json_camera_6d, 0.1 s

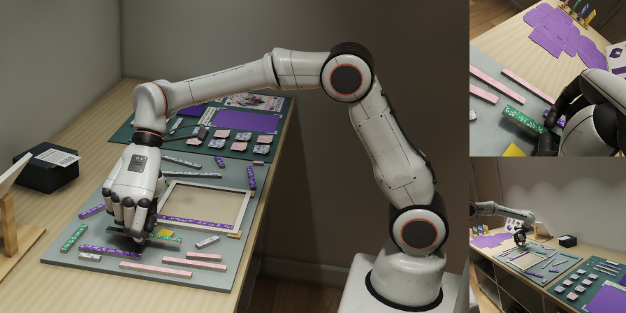R -193 171 1346, -5 90 43, -22 41 -88, 0, tips 25 50 155, 26 81 156, 9 62 91, -14 58 81, -31 59 73. Base. Camera 782, 6 -90 -43
{"arm": {"position": [-0.193, 0.171, 1.346], "rotation": [0.974, 0.141, -0.177, -0.220, 0.412, -0.884], "gripper": 0.000, "thumb": [0.025, 0.050, 0.155], "index": [0.026, 0.081, 0.156], "middle": [0.009, 0.062, 0.091], "ring": [-0.014, 0.058, 0.081], "little": [-0.031, 0.059, 0.073]}, "base": [0.000, 0.000, 0.000]}

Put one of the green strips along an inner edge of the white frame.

{"arm": {"position": [-0.166, 0.153, 1.363], "rotation": [0.908, 0.222, -0.356, -0.416, 0.375, -0.828], "gripper": 0.000, "thumb": [0.026, 0.056, 0.152], "index": [0.027, 0.075, 0.154], "middle": [0.009, 0.063, 0.090], "ring": [-0.015, 0.060, 0.080], "little": [-0.030, 0.059, 0.073]}, "base": [0.000, 0.000, 0.000]}
